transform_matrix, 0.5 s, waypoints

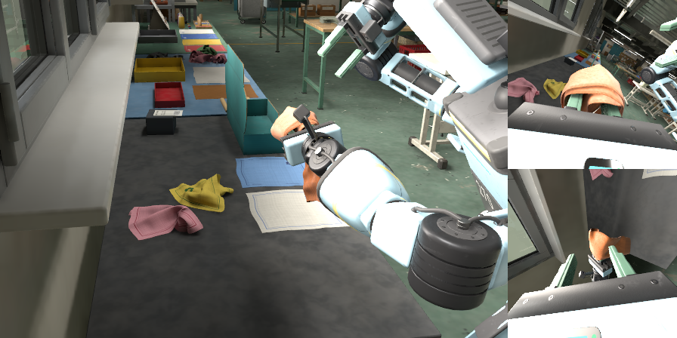R 462 -126 481, 62 35 -70, -62 -34 -71, 60. L 537 -34 358, 33 -94 0, -91 -32 26, 27. Base. Camera 553 1015 710, 6 -92 -40, -100 -7 2
right matrix: 0.491 -0.615 0.617 0.462 -0.871 -0.340 0.355 -0.126 -0.009 -0.711 -0.703 0.481; gripper: 0.060
left matrix: 0.242 -0.911 0.334 0.537 0.088 -0.323 -0.942 -0.034 0.966 0.257 0.002 0.358; gripper: 0.027
base: 0.000 0.000 0.000

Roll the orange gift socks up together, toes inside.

right matrix: 0.491 -0.615 0.617 0.462 -0.871 -0.340 0.355 -0.126 -0.009 -0.712 -0.703 0.481
left matrix: 0.855 -0.403 0.328 0.535 0.298 -0.137 -0.945 -0.035 0.426 0.905 0.003 0.357; gripper: 0.028
